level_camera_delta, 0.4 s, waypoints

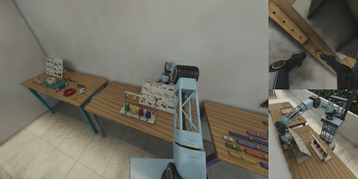R 360 688 890, -3 100 2, -93 -2 -36, 40, tips 0 -33 176, 30 125 157, 0 30 178, -30 124 157. Base. Camera 827, 0 64 77, 100 0 0

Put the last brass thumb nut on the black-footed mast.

R495539499502492508499t500501500i500499500r500500501 B500500500
